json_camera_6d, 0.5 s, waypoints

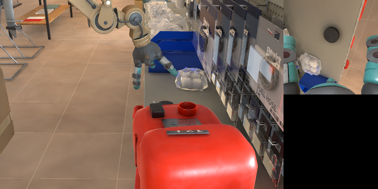R 44 -76 1153, 33 81 48, -85 3 53, 133, tips 0 -79 120, 69 40 119, -70 40 120. Camera 574, 0 -91 -43
{"arm": {"position": [0.044, -0.076, 1.153], "rotation": [-0.415, 0.582, -0.699, -0.846, 0.034, 0.531], "gripper": 0.133, "thumb": [0.000, -0.079, 0.120], "index": [0.069, 0.040, 0.119], "middle": [-0.070, 0.040, 0.120]}}

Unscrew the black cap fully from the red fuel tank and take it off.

{"arm": {"position": [-0.016, -0.102, 1.123], "rotation": [-0.374, 0.663, -0.649, -0.802, 0.120, 0.585], "gripper": 0.133, "thumb": [0.000, -0.081, 0.120], "index": [0.069, 0.040, 0.120], "middle": [-0.069, 0.040, 0.120]}}
